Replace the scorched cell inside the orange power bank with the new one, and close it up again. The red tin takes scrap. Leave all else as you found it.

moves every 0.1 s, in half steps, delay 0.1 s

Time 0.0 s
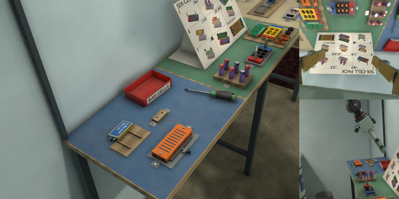C539 R574625558461586532430495429176e639444496

hold
B500502500
B500508500
B500517500
B500525500
B500533500
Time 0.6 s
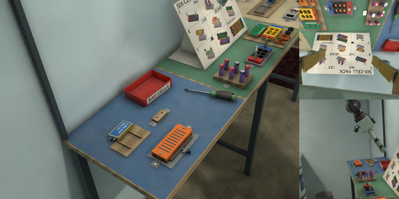C539 R570625553460586532430495429176e635444491

B500540500
B500547500
B500552499
B500557499
B500561500
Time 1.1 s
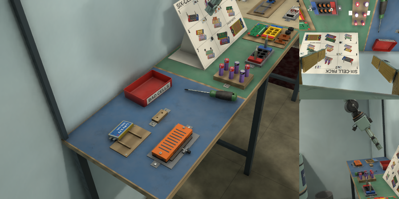C539 R554625533461586532430495429176e619444471

B500564500
B499566500
B499567499
B500567499
B500565500
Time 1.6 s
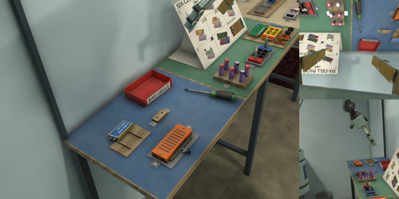C539 R533625504461586533430495429176e598444442

B500563500
B500560500
B500556500
B500551500
B499545499
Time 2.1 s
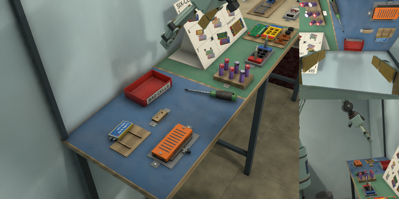C539 R513625479461586533430495429176e578444417

B499538499
B500531500
B500523500
B500515500
hold
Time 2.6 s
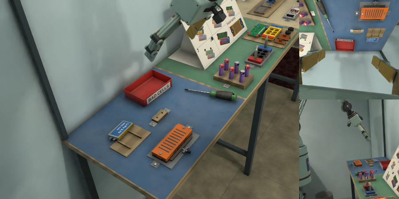C539 R504625467461586533429495429176e569444405

hold
hold
hold
hold
hold
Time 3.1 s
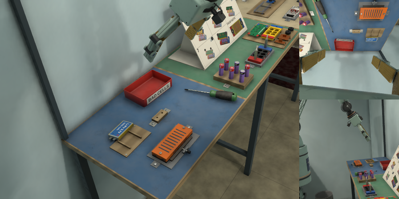C539 R504625467461586533430495429176e569444405

R510514507500504504460
R523532516498512510460
R537552525487526521460
R545564528479538531460
R548564529472546536460
R544558524469550538460
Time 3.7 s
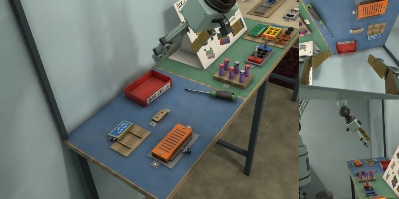C539 R513637472453582533418474448138e569454425

R545552517464550538460
R545550517462548539460
R545548513461546539460
R542544512458544538460
R542540510458544538460
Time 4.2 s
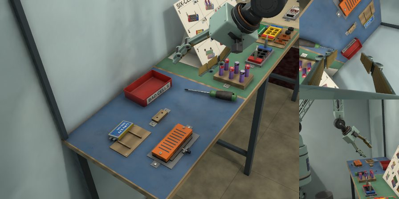C539 R524651477440574530423436503083e577472453

R540536506458542538500
R541532504456540539500
R542532506454540540500
R543532507454538540500
R542532506455538542500
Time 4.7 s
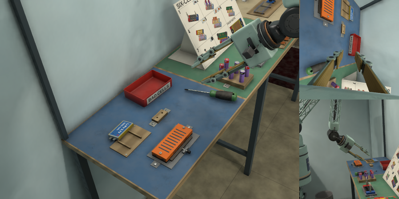C539 R535660479427562529461428557050e594494477

R545530502453536543500
R547530501453536543500
R548532501453534543500
R548532501453532543500
R548534501454532544500
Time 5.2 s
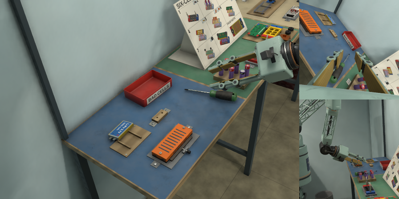C539 R548668479417545532511457589050e619523496

R546532499454530544500
R541530499461524539500
R532522499471518533500
R517514499484510518500
hold
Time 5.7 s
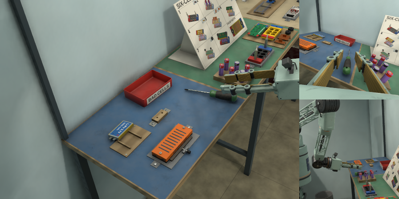C539 R558675479412528539540499591050e638549504

hold
hold
R495514504504500505500
R492528506507500510500
R491542509507500516500
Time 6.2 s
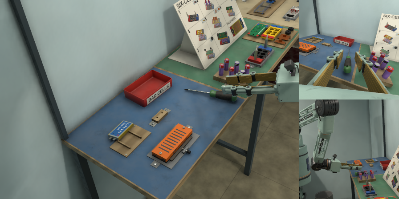C539 R558677480412525539541500591050e638556506

R493544505509500520500
R497544503508502518500
R500536500506502513500
R501520497503502507500
hold
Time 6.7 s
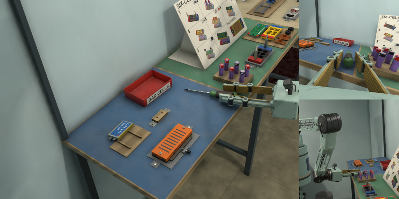C539 R557688481409509540540500591050e640580508

hold
R500500500499500498460
R500500500499500498460
R500500500500500500460
R500500500500500500460
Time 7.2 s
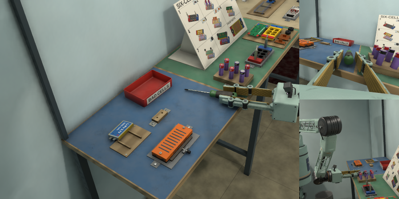C539 R557688481409509541541500591041e640580508

R500500500500500500465
hold
hold
hold
R500480500
R499460503
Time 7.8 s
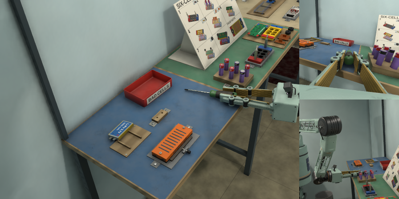C539 R557688481409509541541500591032e640579508

R490450513493500494500
R482448523485498491500
R474448529480498489500
R473450532477502488500
R468452532477504488500
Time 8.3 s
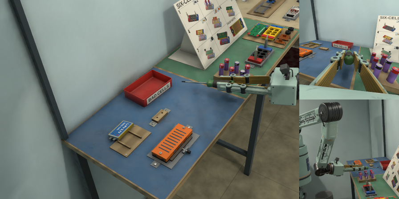C539 R552674486410520538541508591032e629547505

R465452531477506488500
R464452527475508489500
R460450522473512488500
R458448519473514488500
R455450513471518489500
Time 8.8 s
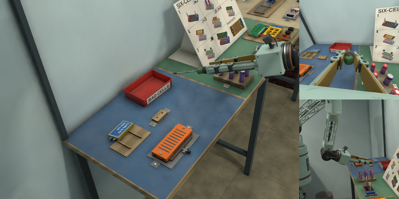C539 R543661493416538537548525584032e609511490

R457452506470520491500
R457456497470522491500
R459460492471524493500
R463466486472524495500
R469472483472526497500
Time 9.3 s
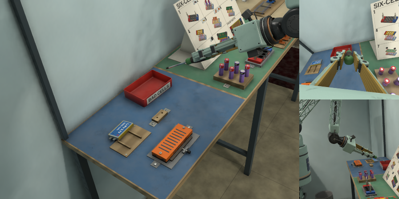C539 R531650493426555539565542563032e589483468

R472476482472526497500
R474476481475526498500
R475478478475526498500
R475480474476528500500
R476480471476528500500
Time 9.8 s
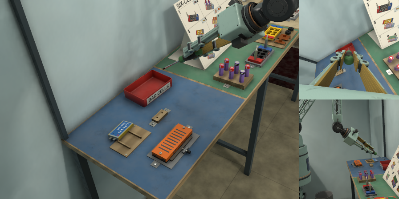C539 R524643488437566541578554533032e577468449

R478482470477528502500
R479484468475530502500
R478486466475530502500
R481486462477528502500
R481488462477528503500
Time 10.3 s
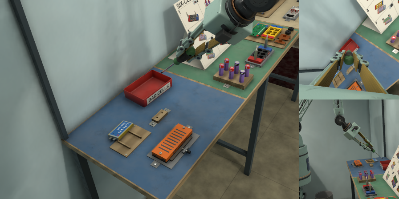C539 R518639479448575540581559497032e569458431

R482488464477530503500
R484488463477530503500
R485488465480530504500
R484490468480530504500
R484492468480532504500
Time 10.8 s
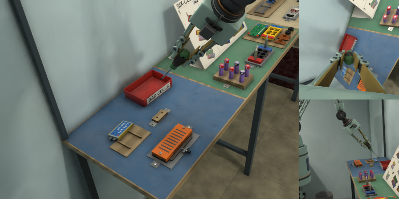C539 R514636469456581539573557462032e565451417

R486490469480532504500
R485490467479528503500
R487490466478526501500
R486488464480516494500
R489488465484504489500
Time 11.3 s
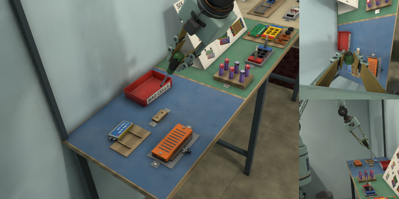C539 R510634460465588534557548434032e564446405

R494492466487498486500
R498494466489494485500
R495498465488494488500
R495498469490496491500
R498498477492496492500
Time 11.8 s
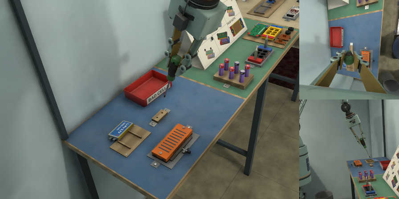C539 R509632451476595522564532430032e564444400

R501498482496498491500
R502500484496498491500
R503502483496498491500
R506504478491498489500
R507506471486498482500
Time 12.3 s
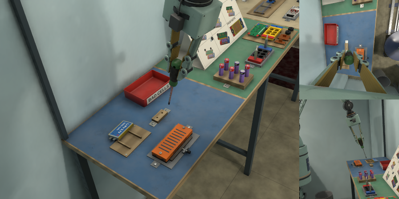C539 R510632446483597517568524430032e563444398

R509510470482506479500
R511512475481516482500
R510512483484524488500
R509512490486526493500
R507522495492518497500
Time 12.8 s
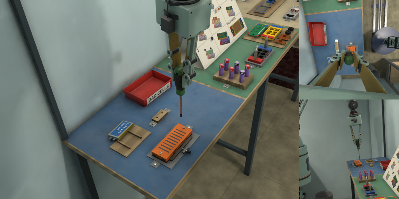C539 R512635440499600503560502420032e557448401

R502534499
R500526500
R500508500
hold
hold
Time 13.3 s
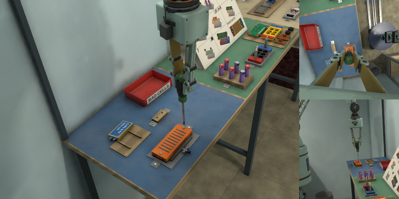C539 R513640439500600500556500417032e554450404

R500510500
R500520500
R498524501
R497518499
R499510498
